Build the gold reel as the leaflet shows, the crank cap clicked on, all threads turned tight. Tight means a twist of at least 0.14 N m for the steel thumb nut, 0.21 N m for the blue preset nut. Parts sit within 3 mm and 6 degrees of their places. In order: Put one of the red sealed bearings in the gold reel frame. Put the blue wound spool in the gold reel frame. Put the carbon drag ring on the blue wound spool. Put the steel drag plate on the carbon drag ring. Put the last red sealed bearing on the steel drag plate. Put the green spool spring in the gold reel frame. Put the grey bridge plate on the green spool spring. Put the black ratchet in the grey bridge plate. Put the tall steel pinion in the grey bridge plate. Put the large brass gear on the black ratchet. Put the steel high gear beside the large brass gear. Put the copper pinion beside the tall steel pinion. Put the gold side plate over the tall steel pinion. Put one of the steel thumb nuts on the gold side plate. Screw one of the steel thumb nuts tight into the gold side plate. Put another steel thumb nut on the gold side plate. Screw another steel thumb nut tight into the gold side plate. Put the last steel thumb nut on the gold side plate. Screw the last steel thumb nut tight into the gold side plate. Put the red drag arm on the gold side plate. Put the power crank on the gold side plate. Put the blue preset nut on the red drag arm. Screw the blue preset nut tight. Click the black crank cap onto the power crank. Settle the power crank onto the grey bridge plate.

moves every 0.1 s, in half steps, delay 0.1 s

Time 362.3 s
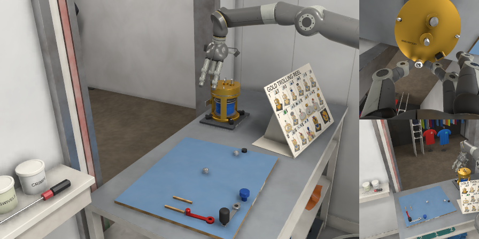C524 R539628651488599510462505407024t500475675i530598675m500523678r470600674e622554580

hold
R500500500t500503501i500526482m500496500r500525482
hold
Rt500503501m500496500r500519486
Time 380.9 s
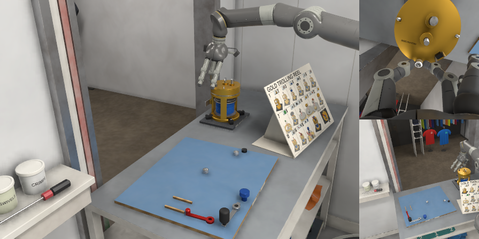C524 R538628651489599510462505408017t500478675i530618662m500518677r470617663e621555579

R500500500494546506500i500492506r500492505
R500500500492570507500i500492505r500492505
R500500500491588508500i500492505r500492505
R498500501491596508500i500492505r500492505
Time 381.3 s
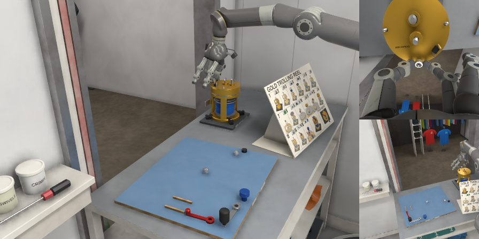C524 R538628651489599510427499431016t500478675i530608669m500518678r470608669e621556579

R500500500490598506500t500507498i500492505r500492505
R499500498493570504500
R499502498498528501500
hold
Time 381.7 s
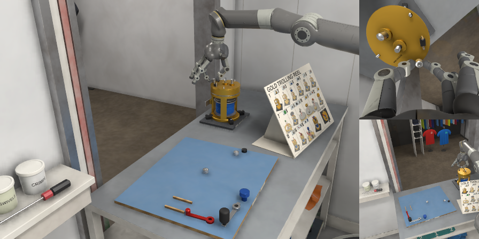C524 R538627651492599511402493484016t500479675i530600674m500519678r470600675e619562579

R499502498498500501500
hold
hold
R497502499500496500500t500505499
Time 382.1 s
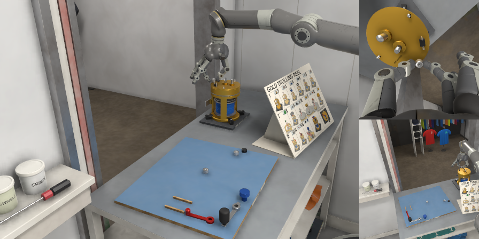C524 R539628651492599511401493484016t500479675i530599675m500519678r470599675e619563579

R497502499500492500500t500502499m500495498
R498502501501478502500t500499500m500501500
R500502500504462502500t500498500m500502500
R500502500506446499500t500497500m500503500
